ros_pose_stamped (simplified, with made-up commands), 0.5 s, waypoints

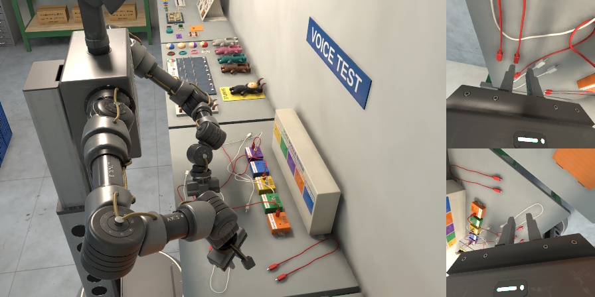R 351 -466 181, 25 24 -94, -69 -64 -35, 24. L 318 -169 62, 0 -48 -88, 100 -3 1, 24. Base. Camera 180 -1137 1086, 16 78 -60, 98 -20 0
right_pose: {position: {x: 0.3508, y: -0.4663, z: 0.1812}, orientation: {x: -0.903, y: 0.392, z: -0.070, w: 0.163}}
right_gripper: {position: 0.0238}
left_pose: {position: {x: 0.3185, y: -0.1687, z: 0.0619}, orientation: {x: 0.695, y: 0.675, z: -0.174, w: 0.178}}
left_gripper: {position: 0.0238}
base: {forward: 0.0000, left: 0.0000, turn_left: 0.000}

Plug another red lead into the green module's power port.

right_pose: {position: {x: 0.3509, y: -0.4660, z: 0.1812}, orientation: {x: -0.903, y: 0.392, z: -0.070, w: 0.162}}
left_pose: {position: {x: 0.3070, y: -0.1857, z: 0.0676}, orientation: {x: 0.686, y: 0.680, z: -0.181, w: 0.183}}
